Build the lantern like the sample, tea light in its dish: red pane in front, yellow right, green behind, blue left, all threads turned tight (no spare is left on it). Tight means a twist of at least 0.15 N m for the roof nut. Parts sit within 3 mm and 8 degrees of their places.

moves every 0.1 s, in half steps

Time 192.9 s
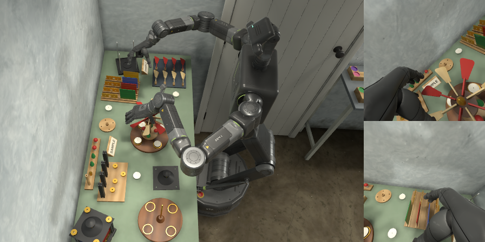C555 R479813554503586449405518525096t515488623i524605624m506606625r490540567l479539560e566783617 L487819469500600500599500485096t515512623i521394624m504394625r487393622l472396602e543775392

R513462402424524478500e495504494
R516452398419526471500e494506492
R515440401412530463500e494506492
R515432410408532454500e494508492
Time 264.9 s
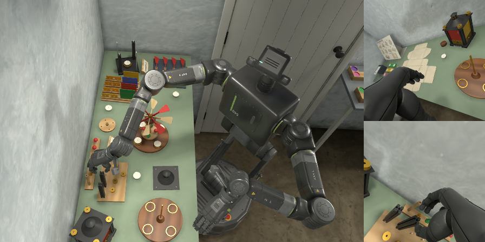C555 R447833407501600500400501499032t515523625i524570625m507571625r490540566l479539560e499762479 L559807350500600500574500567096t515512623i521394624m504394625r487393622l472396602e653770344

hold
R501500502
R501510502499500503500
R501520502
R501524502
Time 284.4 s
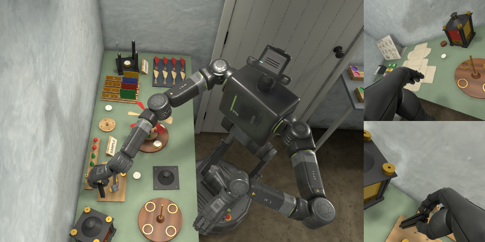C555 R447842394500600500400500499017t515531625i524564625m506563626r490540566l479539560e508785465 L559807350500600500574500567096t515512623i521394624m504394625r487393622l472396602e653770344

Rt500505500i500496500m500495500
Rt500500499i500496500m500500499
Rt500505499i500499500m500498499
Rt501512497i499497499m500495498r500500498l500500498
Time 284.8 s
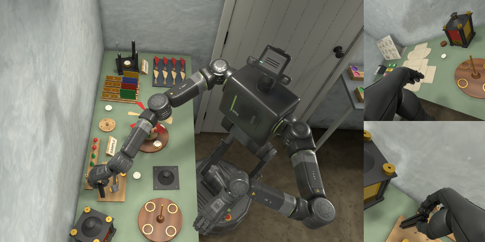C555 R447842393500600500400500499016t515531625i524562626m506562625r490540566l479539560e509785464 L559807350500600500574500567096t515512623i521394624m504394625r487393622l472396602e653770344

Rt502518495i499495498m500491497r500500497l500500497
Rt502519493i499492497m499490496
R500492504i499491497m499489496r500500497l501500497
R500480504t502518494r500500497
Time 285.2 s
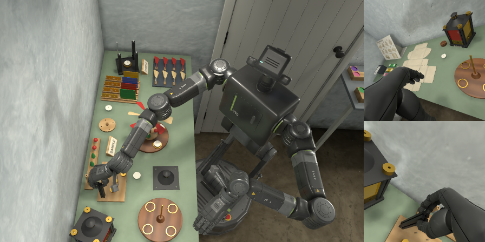C555 R447842394500600500400500499013t515534624i524562625m506561626r490540562l479539556e508785465 L559807350500600500574500567096t515512623i521394624m504394625r487393622l472396602e653770344

R501470502l501501498
R501464502r500500497l500501498
R502456508
R503442514r500501497l500500498
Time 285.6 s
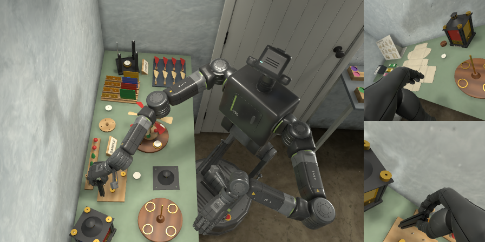C555 R447836394500600500400500499013t515534625i524562625m506561626r490540559l479540554e507782466 L559807350500600500574500567096t515512623i521394624m504394625r487393622l472396602e653770344

R501434538500504500500
R500436572500510500500r500501498l500501498
R499446601500518500500e456482596
R500458616500524500500
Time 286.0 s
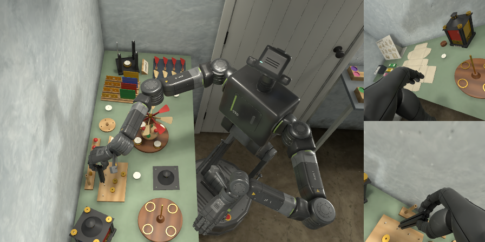C555 R447823408499600500400499507013t515534625i524562625m506561626r490541557l478541552e499778480 L559807350500600500574500567096t515512623i521394624m504394625r487393622l472396602e653770344

R502468620500526500500t501518494r499501499l500501499
R501474623499524498500
R501478623501522497500
R501478623502522499500
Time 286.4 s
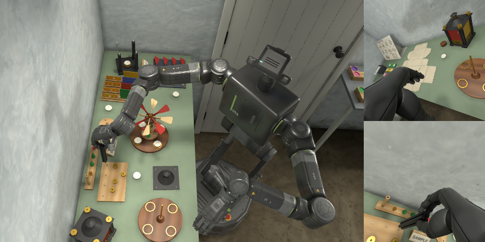C555 R447818432500600500403500523013t515534625i524562625m506561626r490542556l478542551e495777501 L559807350500600500574500567096t515512623i521394624m504394625r487393622l472396602e653770344

R503478622502524499500e496486596
R501478623502524499500
R500478621501522497500
R501478618499520498500
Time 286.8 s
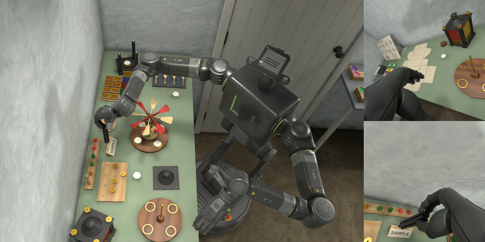C555 R446814457500600500408500538013t515534625i524562625m506561626r490542556l478542551e495775520 L559807350500600500574500567096t515512623i521394624m504394625r487393622l472396602e653770344

R502478620500520500500
R502476620500520500500
R503476617502520499500
R503478617502520499500
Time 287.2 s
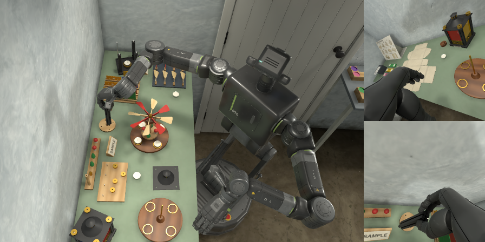C555 R446810481500600500414500551013t515534625i524562625m506561626r490542556l478542551e499773538 L559807350500600500574500567096t515512623i521394624m504394625r487393622l472396602e653770344

R503478617502520499500
R502476620500522500500
R504476619500524500500
R503476617500524500500
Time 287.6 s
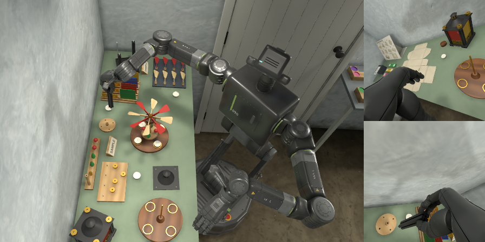C555 R446806502500600500422500562013t515534625i524562625m506561626r490542556l478542551e507770554 L559807350500600500574500567096t515512623i521394624m504394625r487393622l472396602e653770344

R503476617500524500500
R503476617500524500500
R503476617502524499500
R503474617502524499500
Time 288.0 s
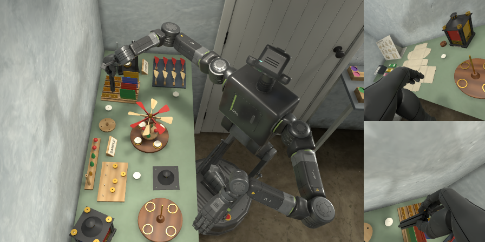C555 R446802529500600500435500576013t515534625i524562625m506561626r490542556l478542551e516767565 L559807350500600500574500567096t515512623i521394624m504394625r487393622l472396602e653770344

R503476617500522500500
R503476617501522502500
R503476617503522501500
R503476617503522501500
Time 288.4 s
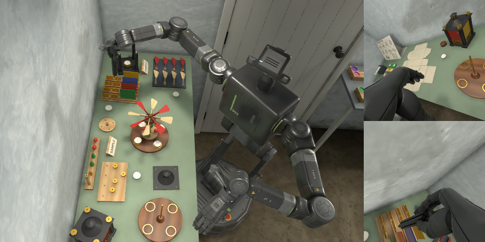C555 R446797553500600500447500585013t515534625i524562625m506561626r490542556l478542551e525764573 L559806350500600500574500567096t515512623i521394624m504394625r487393622l472396602e653770344

R501478609500520500500e526498521
R503478599500518500500e521502516
R503482577500514500500
R502488553503510501500
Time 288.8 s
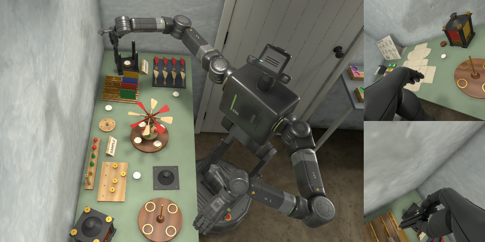C555 R446794572500600500457500590013t515534625i524562625m506561626r490542556l478542551e529763576 L559806350500600500574500567096t515512623i521394624m504394625r487393622l472396602e653770344

R501492529501506502500
R501494511
hold
hold
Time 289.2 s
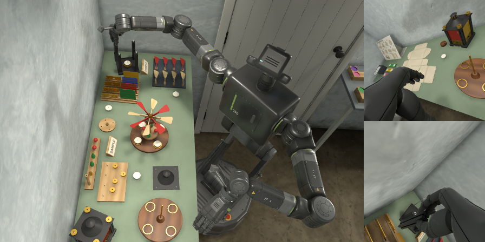C555 R446794575500600500459500591013t515534625i524562625m506561626r490542556l478542551e530763577 L559806350500600500574500567096t515512623i521394624m504394625r487393622l472396602e653770344

hold
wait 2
R504498494
R503498492
hold
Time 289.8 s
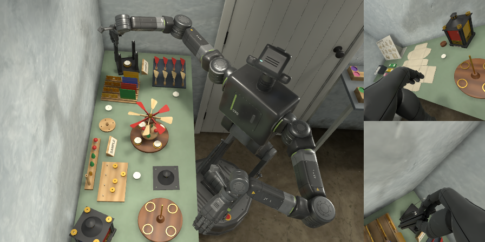C555 R446794574500600500459500591013t515534625i524562625m506561626r490542556l478542551e530763577 L559806350500600500574500567096t515512623i521394624m504394625r487393622l472396602e653770344

R501496497
hold
hold
B498497500
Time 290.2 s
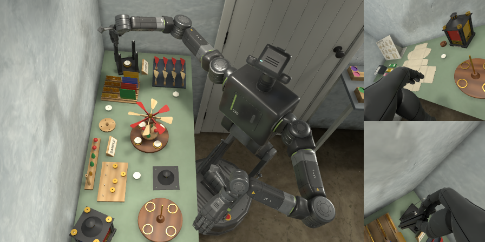C555 R446794574500600500459500591013t515534625i524562625m506561626r490542556l478542551e530763577 L559806350500600500574500567096t515512623i521394624m504394625r487393622l472396602e653770344

B490490500
B480479501
B470468501
B463460501
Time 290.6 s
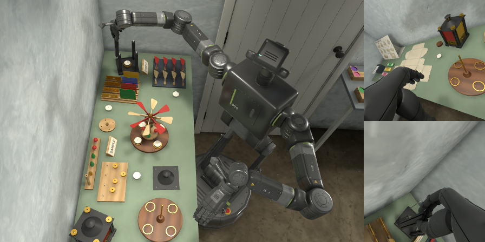C555 R447793585499600501459499591013t515534625i524562625m506561626r490542556l478542551e530763587 L560807362500600501574499567096t515512623i521394624m504394625r487393622l472396602e654770354

B459456501
B459456501
B463460501
B469467501
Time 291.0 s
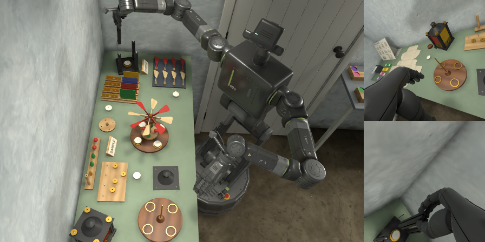C555 R446794612500600499459500591013t515534625i524562625m506561626r490542556l478542551e530763612 L560806389500600499574500567096t515512623i521394624m504394625r487393622l472396602e654770379

B479476501
B489487501
Rt500518494m500489495r500501500
hold
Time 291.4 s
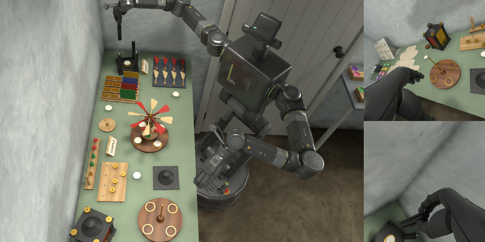C555 R446794617499600500458500591013t515534625i524561625m507561626r490542556l478542551e529763620 L560806394500600500574500567096t515512623i521394624m504394625r487393622l472396602e655770389

hold
hold
hold
hold
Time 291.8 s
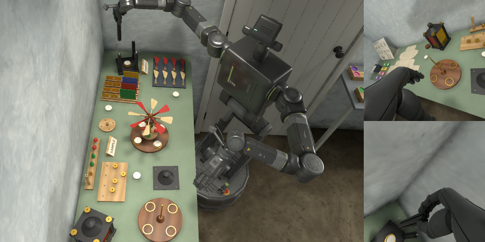C555 R446794617500600500458500591013t515533625i524561625m507561626r490543556l478542551e530763620 L560806394500600500574500567096t515512623i521394624m504394625r487393622l472396602e654770388

hold
hold
hold
hold
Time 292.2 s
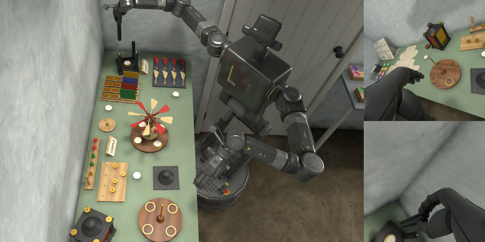C555 R446794617500600500458500591013t515533625i524561625m507561626r490543556l478542551e530763620 L560806394500600500574500567096t515512623i521394624m504394625r487393622l472396602e654770388

R500498500
R494506505500506500500
R487512509500512500500
R479518513500518500500
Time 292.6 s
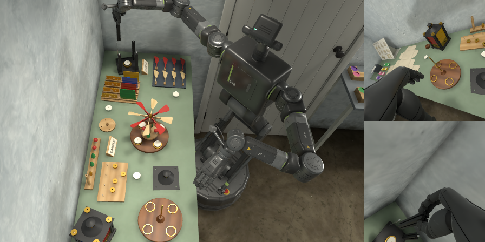C555 R444796618500600500463500593013t515533625i524561625m507561626r490543556l478542551e528763619 L560806394500600500574500567096t515512623i521394624m504394625r487393622l472396602e654770388

R476522514500520500500
R479520513500518500500
R485514510500514500500t502518494m498489495
hold
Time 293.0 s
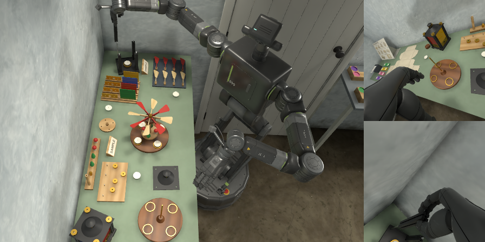C555 R440800621500600499474501597013t515533625i524561625m507561626r490543556l478542551e523764615 L560806394500600500574500567096t515512623i521394624m504394625r487393622l472396602e654770388

hold
R502496499
hold
hold
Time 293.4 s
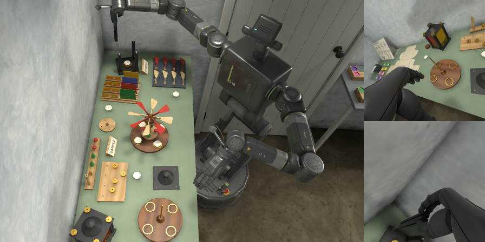C555 R440800621500600499474500597013t515533625i524561625m506561626r490543556l478542551e523765615 L560806394500600500574500567096t515512623i521394624m504394625r487393622l472396602e654770388

R502502499504498498500
R502506499505496497500
R502504499504496498500
hold
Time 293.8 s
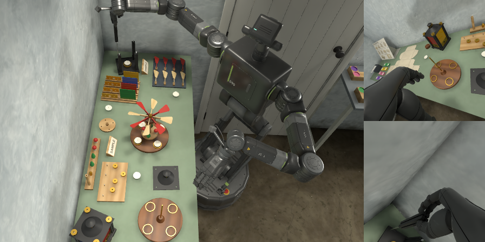C555 R440801621501600502472499596013t515533625i524561625m506561626r490543556l478542551e523765615 L560806394500600500574500567096t515512623i521394624m504394625r487393622l472396602e654770388

hold
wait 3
R503496501
hold
hold
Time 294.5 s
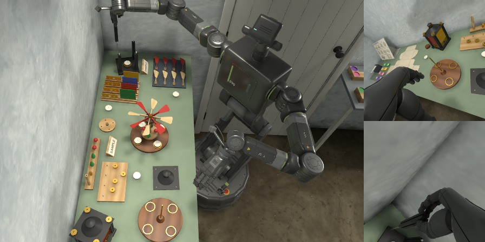C555 R440801622501600502472499596013t515533625i524561625m506561626r490543556l478542551e523764615 L560806394500600500574500567096t515512623i521394624m504394625r487393622l472396602e654770388

hold
R502500499
R504504498499498498500
R504508498
R501508497
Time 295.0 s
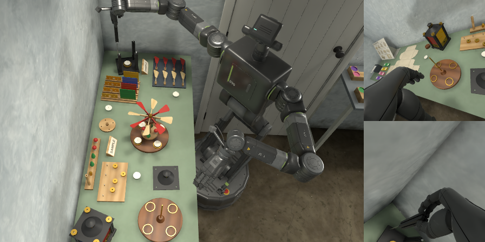C555 R440802622502600501471499596013t515533625i524561625m506561626r490543556l478542551e523764615 L560806394500600500574500567096t515512623i521394624m504394625r487393622l472396602e654770388

R501508497
R502508499
R504506498
hold
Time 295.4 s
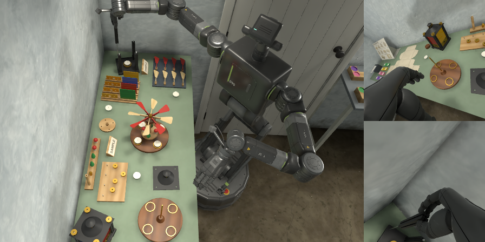C555 R440805621502600501471499596013t515533625i524561625m506561626r490543556l478542551e523764616 L560806394500600500574500567096t515512623i521394624m504394625r487393622l472396602e654770388

hold
hold
R502510499
R502524499
R502532499
